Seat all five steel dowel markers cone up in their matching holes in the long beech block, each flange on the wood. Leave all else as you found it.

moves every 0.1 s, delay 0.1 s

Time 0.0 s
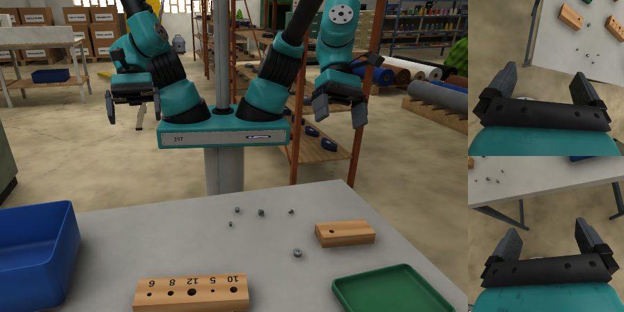C526 R438560425519563424403500476094 L556562416498573432407473474094

hold
R503500496
R508500491501500500500
R515499482503501501500
R521499474504501501500
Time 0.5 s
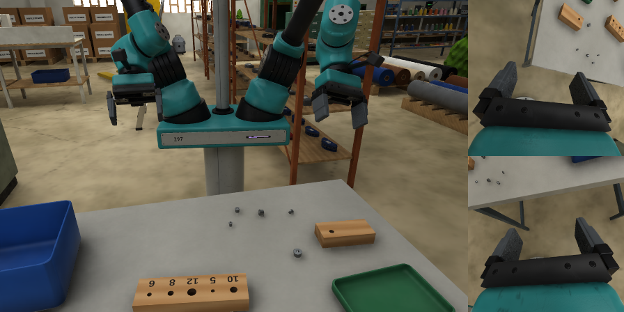C526 R440561423518564425403500477094 L556562416498573431407473474094

R527499468505501501500
R529498465505501501500
R531498464505501501500
R530498464505501501500
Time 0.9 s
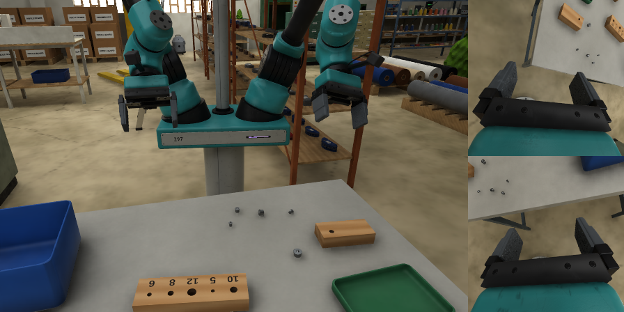C526 R452560408515569429402500479094 L556562416498573431407473474094

R530498464506501500500
R530498463506501500500
R531498461505501501500
R531498461505501501500
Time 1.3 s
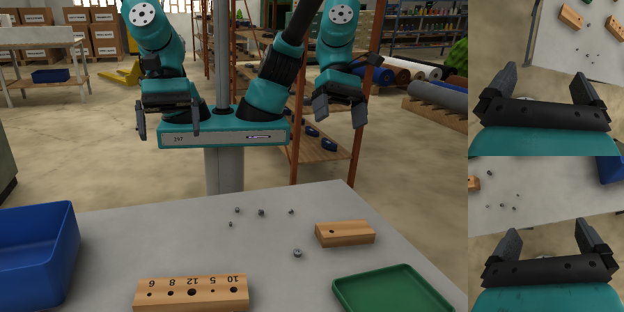C526 R466559392512575436402500481094 L556562416498573431407473474094

R531499461506501501500
R531499462506501501500
R531499462505502501500
R531499462505502500500
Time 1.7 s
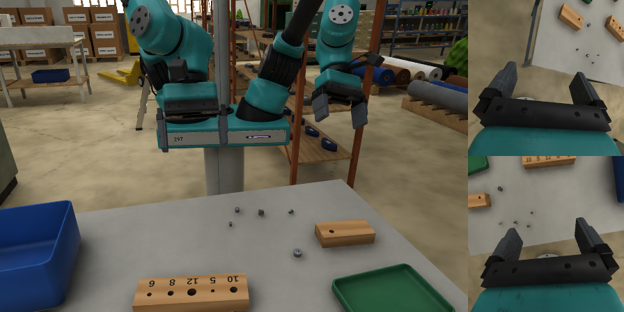C526 R478559377510581442401500483094 L556562416498573431407473474094

R532499462505501500500
R531499462505501501500
R531499462506502501500
R531499462506502501500
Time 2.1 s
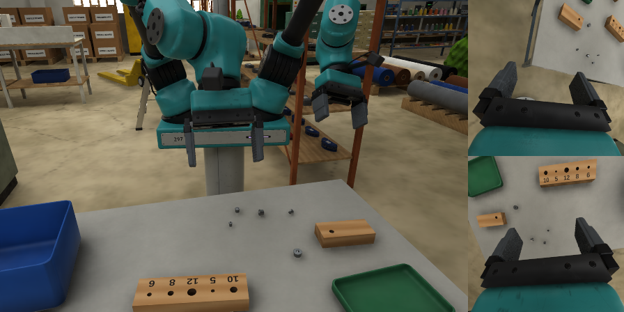C526 R494558358507586450401500486094 L556562416498573431407473474094

R531499463505501501500
R527499467504501501500
R523500471503501501500
R518500478502501500500
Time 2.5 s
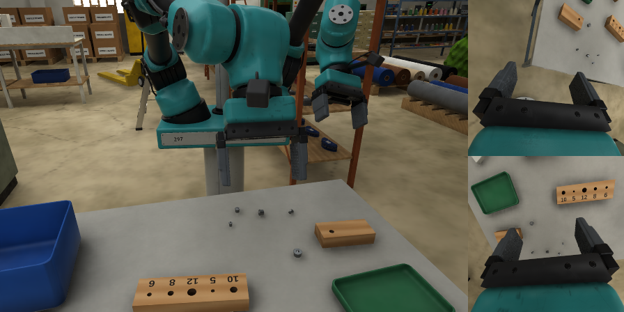C526 R506557344505590456401500488094 L556562416498573431407473474094

R513500484502501500500
R508500490
R505501495
R501500499500500500500
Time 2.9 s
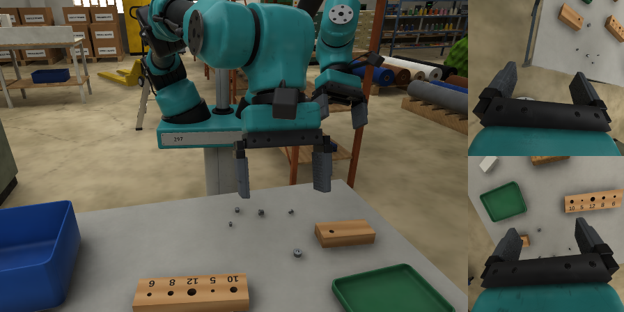C526 R512557337505591459401500489094 L556562416498573431407473474094

R500500500
hold
hold
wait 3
R503506501499498500460
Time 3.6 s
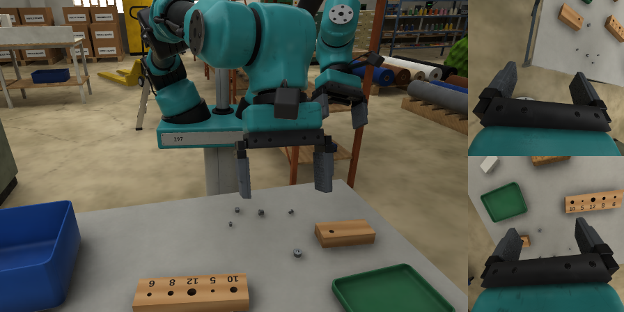C526 R512557337505591459401500489094 L557562416498573431407473474094

R507514503497495500460
R511523506496491499460
R515530508495487499460
R518536510493485498460
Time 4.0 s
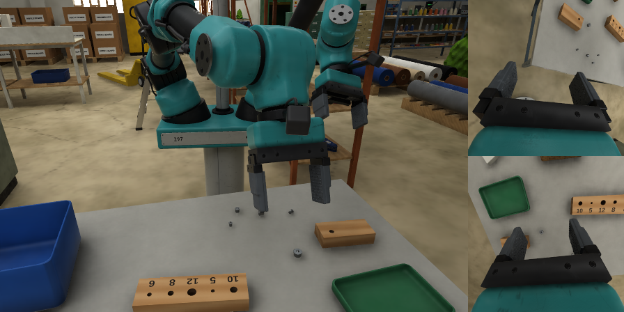C526 R516565338510589456402500478070 L556562416498573431407473474094

R518538510493485498465
R513535508495489498500
R507529504497494499500
R502520501499497499500
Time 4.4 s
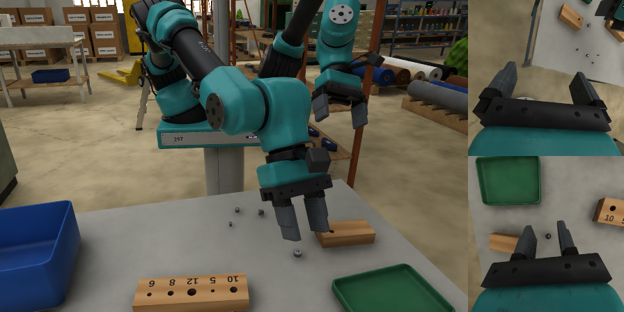C526 R523580342520585451408499461034 L556562416498573431407473474094

R500513500
R500508500
R500506501
hold
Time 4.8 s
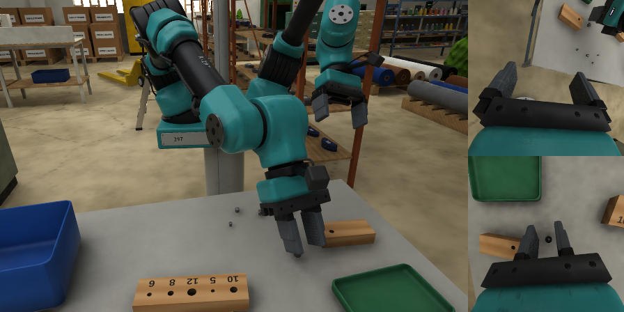C526 R523585342522585451409500459030 L556562416498573431407473474094

R500501500
hold
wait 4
R500504502500500500493
R499508503500500500491
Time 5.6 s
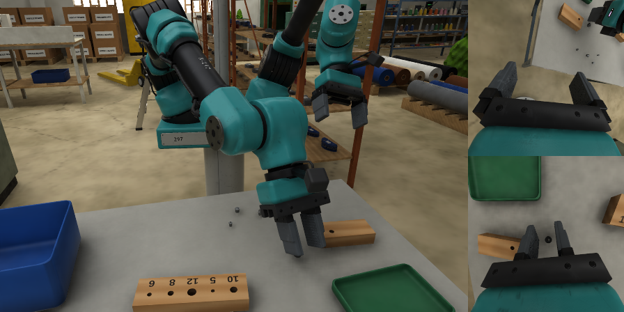C526 R523586342522585451409500459030 L556562416498573431407473474094

R499508502
R499506501
hold
hold
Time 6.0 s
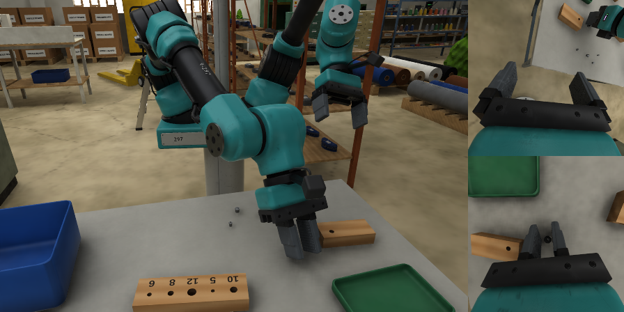C526 R523589343522585451409500459021 L556562416498573431407473474094

R501500500500500500478
hold
hold
hold
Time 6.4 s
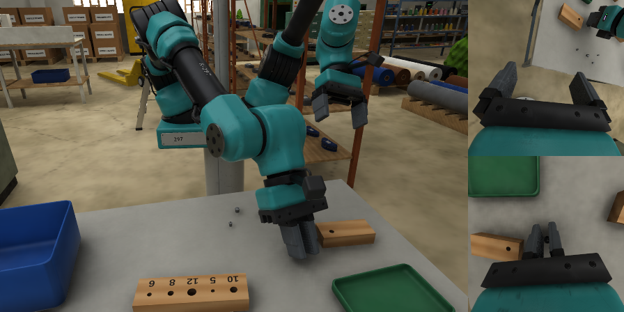C526 R523589343522585451409500459013 L557562416498573431407473474094

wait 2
R500492500
R498484499
R490478495500501500500
R480478489500503500500
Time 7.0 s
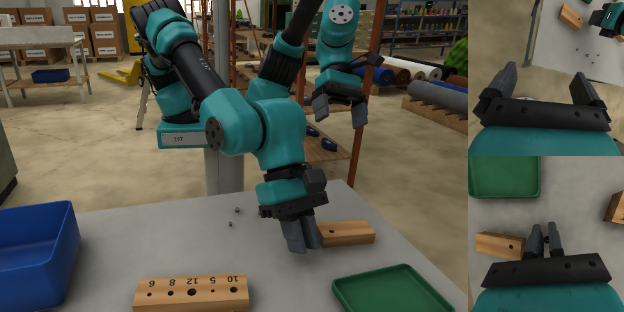C526 R523586343522585451409500459012 L557562416498573431407473474094

R468484482500505500500
R460495477500506500500
R455499474500506500500
R456499474500506500500
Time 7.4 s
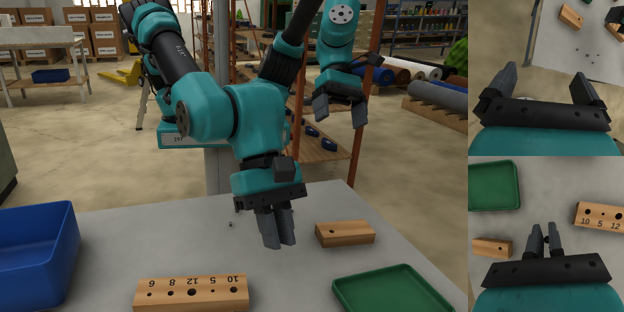C526 R509579336518585450406500465012 L556562416498573431407473474094

R456501475500507501500
R458501476500506501500
R464501479499505500500
R472502484499504500500
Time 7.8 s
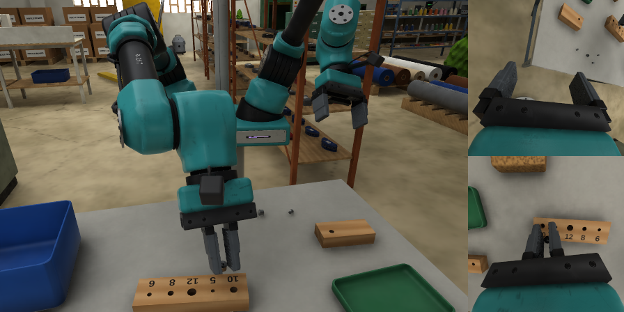C526 R490580325513585449403499474012 L557562416498573431407473474094

R484506491500503500500
R494508496
R499507499
R499505500
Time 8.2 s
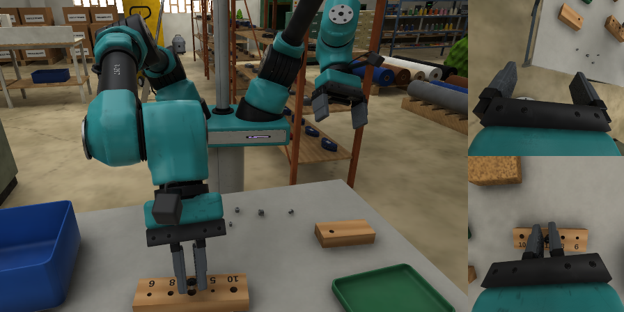C526 R482582320511585448402500478012 L557562416498573431407473474094

R500503500
hold
hold
R500500500
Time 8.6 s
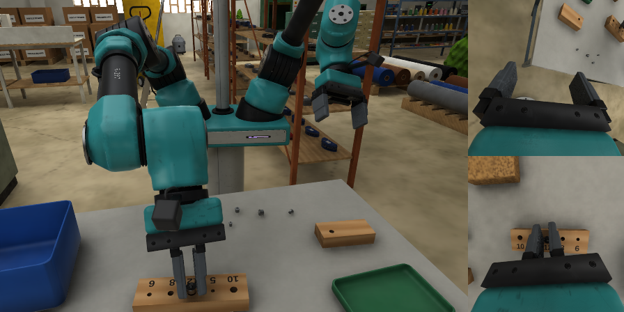C526 R482583320511585448402500478012 L557562416498573431407473474094

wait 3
R500500500500501500500
R500501500
R500501500500501500500
R500502500
hold
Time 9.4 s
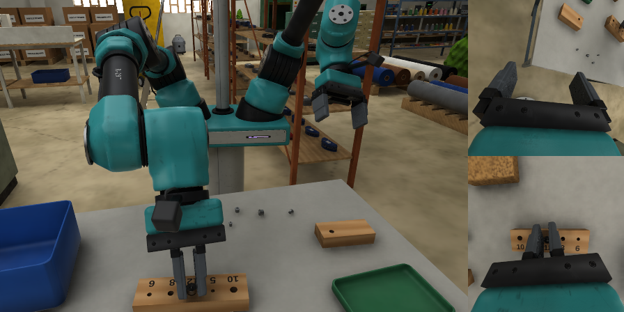C526 R482583320510585448402500480012 L556562416498573431407473474094

R500502500
R500502500
R500502500
R500503500
hold
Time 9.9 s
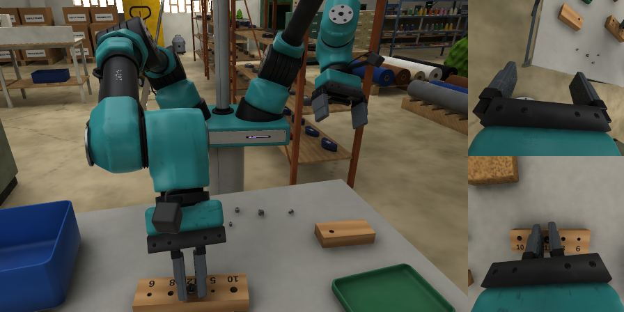C526 R482584320510585448402500480012 L556562416498573431407473474094

hold
hold
R500502499
hold
R500501498
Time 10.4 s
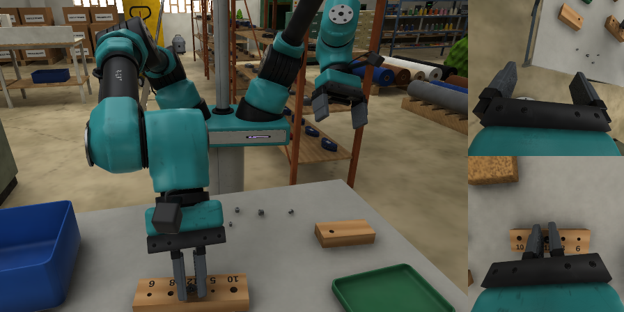C526 R482584320510585448402500480012 L556562416498573431407473474094

R501500499
R501500501
hold
R499499501
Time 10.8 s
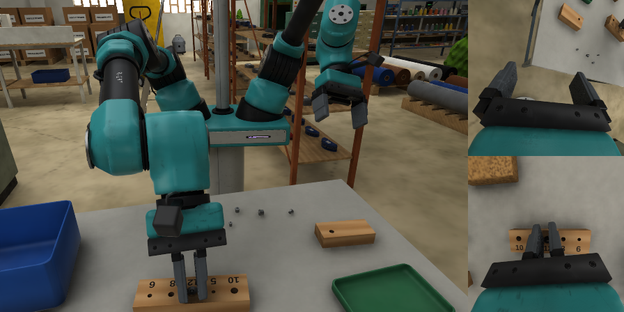C526 R482585320510585448402500480012 L556562416498573431407473474094

R499500500
R499500499
hold
hold
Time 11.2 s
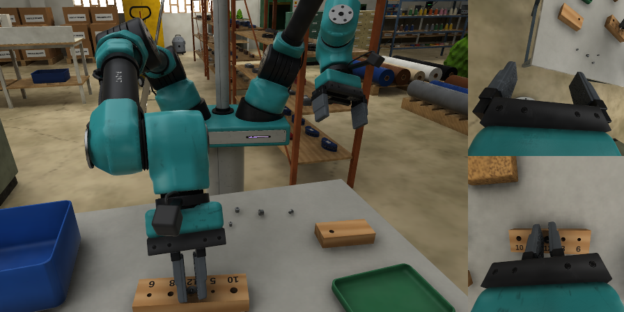C526 R482585320510585448402500480012 L557562416498573432407473474094

R501500500
R501501500
hold
hold
R500501500500500500510
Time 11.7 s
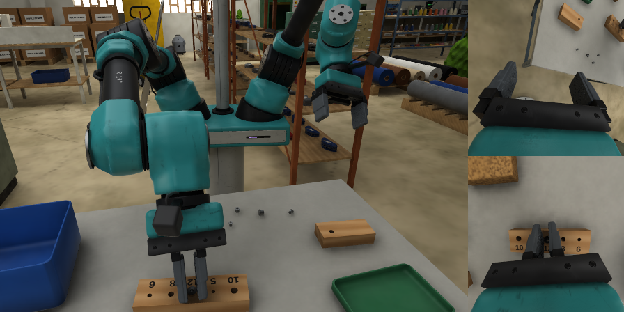C526 R482585320510585448402500480012 L556562416498573431407473474094

R500501500500500500508
hold
hold
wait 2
R500493502500500500503
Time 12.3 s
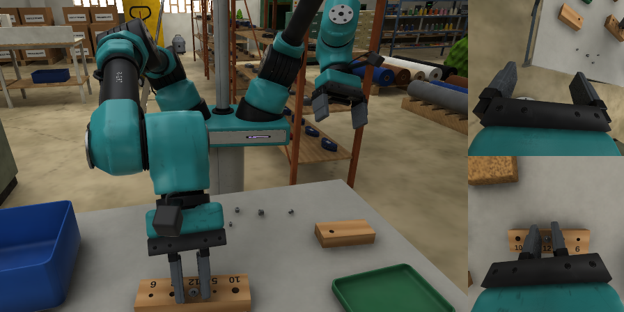C526 R482585320511585448402500480020 L557562416498573431407473474094

R502486507500499500500
R507486521500495500500
R512493536500492501500
R515496546500491500500
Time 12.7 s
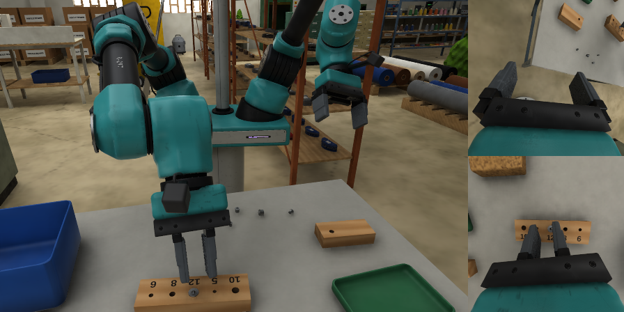C526 R484580326513585448403499475023 L556562416498573431407473474094

R517499552500489500500
R517500554500489500500
R517500553501489500500
R515503547501490500500
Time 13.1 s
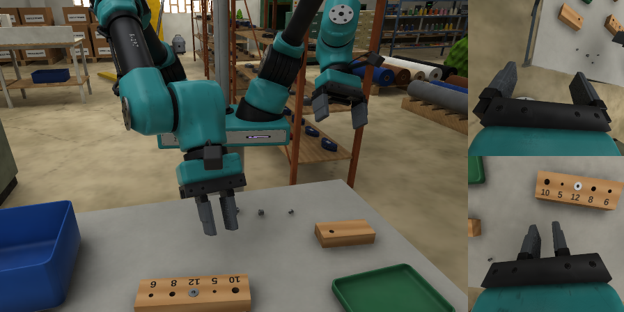C526 R492580349520584450408499460023 L556562416498573432407473474094

R512507537501492500500
R507511523501495500500
R503513508
R501512501
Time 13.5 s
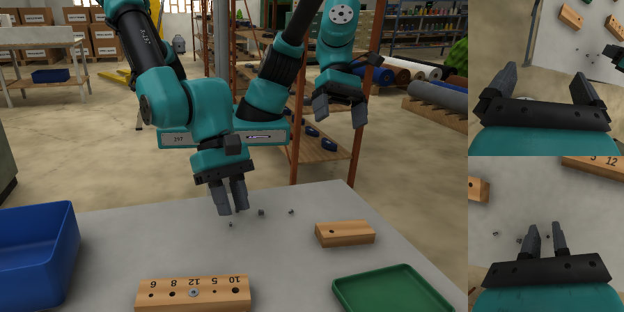C526 R496583362525585453413499452023 L556562416498573432407473474094

R500507500
R500503500
hold
hold
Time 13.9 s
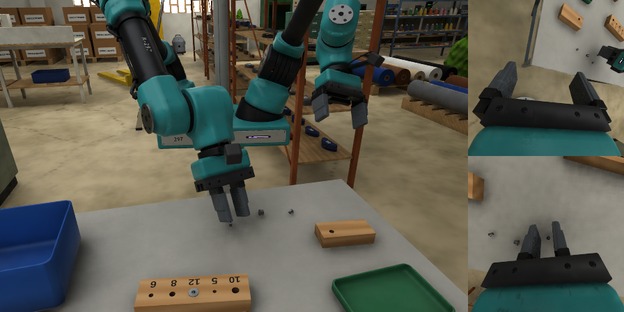C526 R496586362525585453413499451023 L556562416498573431407473474094

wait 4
R499504500500500500493
R499508500499500500491
R500509501
R500506501
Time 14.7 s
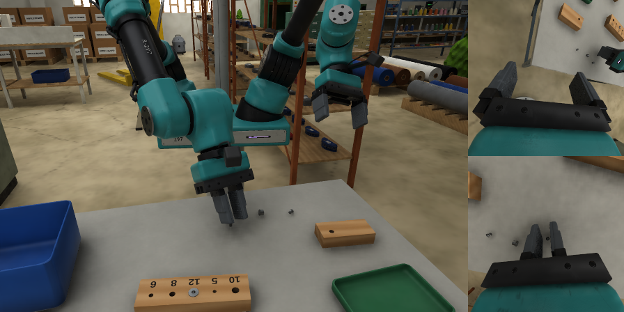C526 R496587362525585453413499451017 L556562416498573431407473474094

hold
hold
R500500500500500500485
hold
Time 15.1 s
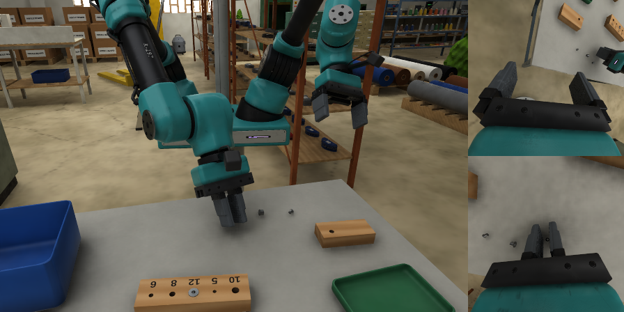C526 R496589362525584453413499451014 L557562416498573431407473474094

hold
hold
hold
hold
R500492500
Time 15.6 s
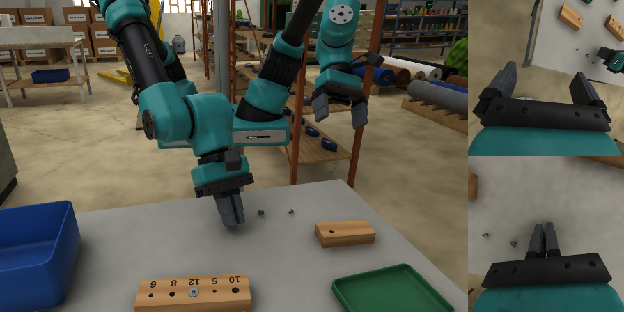C526 R496589362525584453413499451005 L557562416498573431407473474094

R500483497
R498481482500503500500
R495484466500506500500
R493490454500508500500
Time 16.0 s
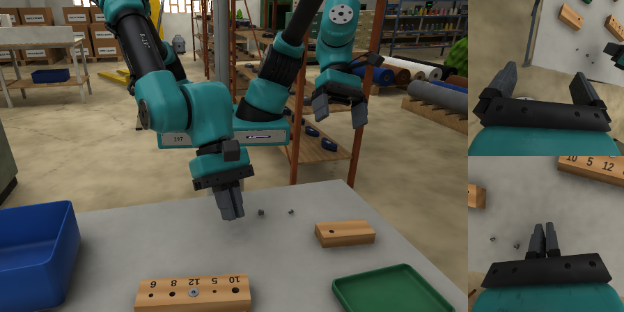C526 R495583357524585452411499454005 L557562416498573431407473474094

R493494449500509500500
R493497445500509500500
R493497447499509500500
R493498453499508500500
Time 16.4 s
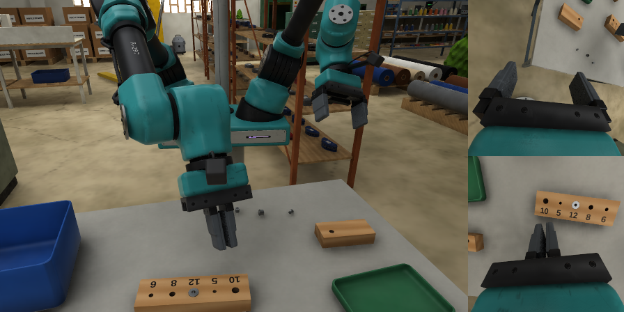C526 R492580338518585451407499464005 L556562416498573431407473474094

R495500462499507500500
R497505476499505500500
R499508489
R499507497
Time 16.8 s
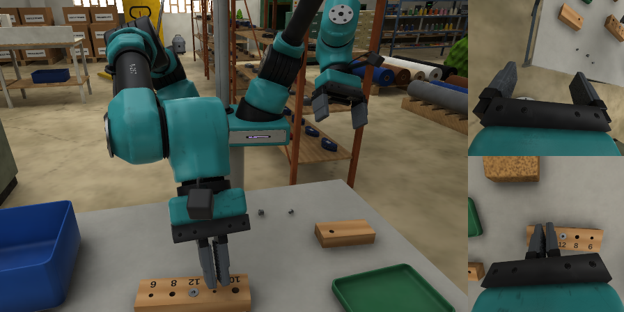C526 R490581321513585448403500475005 L556562416498573431407473474094

R500506499
hold
hold
hold
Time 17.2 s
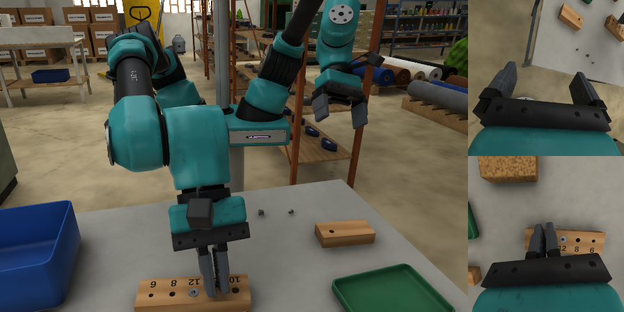C526 R490583320513584448403499475005 L557562416498573432407473474094

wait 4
R500500501499499500500
R500501501498498500500
hold
R500501500
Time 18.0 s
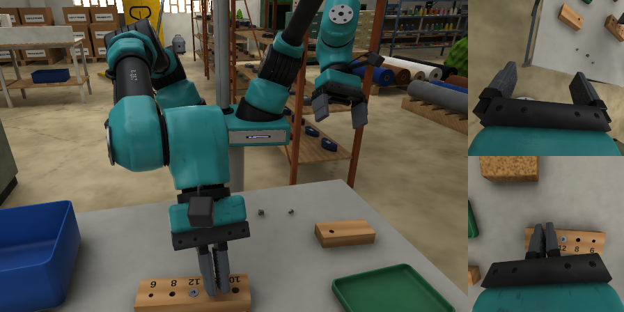C526 R490583321514584447404499473005 L556562416498573431407473474094

R500501500
R500502500
R500502500
R500502500
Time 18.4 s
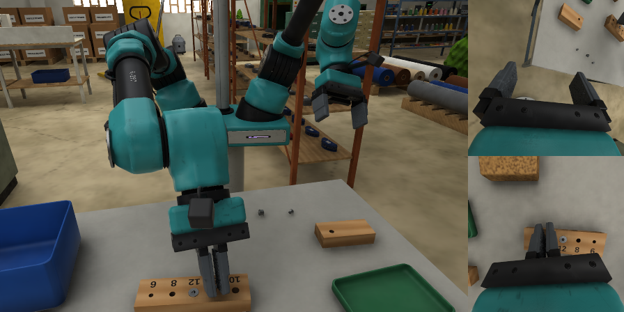C526 R490584321514584447404499473005 L556562416498573431407473474094

R500503500
R500504500
hold
hold
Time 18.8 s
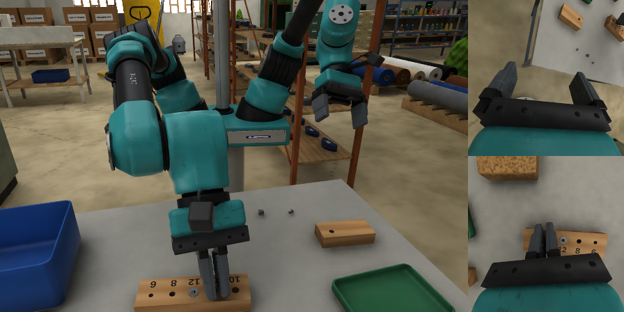C526 R490585321514584447404499473005 L557562416498573431407473474094

R500500500500499500513
hold
hold
hold
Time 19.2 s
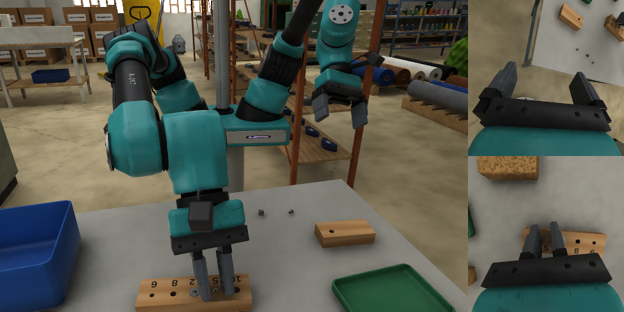C526 R490585321514584447404499472019 L556562416498573431407473474094

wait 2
R500493502500500500508
R501486506
R504487521
R506494537501498500500
